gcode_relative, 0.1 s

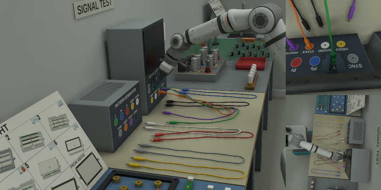R 673 -271 115, 50 -8 -86, 15 99 0, 11. Camera 381 1316 631, 21 -92 -33, -98 -20 -7

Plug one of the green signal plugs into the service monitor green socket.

G91 G1 X0.0 Y0.0 Z0.0 A0.0 B0.0 C0.0 S0.0
